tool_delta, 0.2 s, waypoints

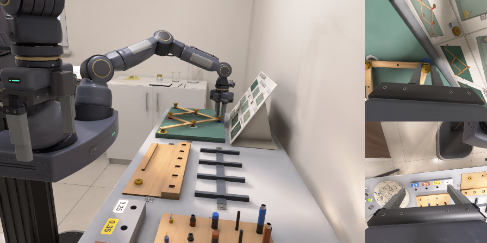R -218 174 414, 0 100 0, 14 0 99, 110. L 200 371 1252, 0 100 0, 68 0 -74, 24. Base. Camera 430, 1 31 95, 100 -4 0

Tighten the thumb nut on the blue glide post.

R500500500 L500500501500500538476 B500500500
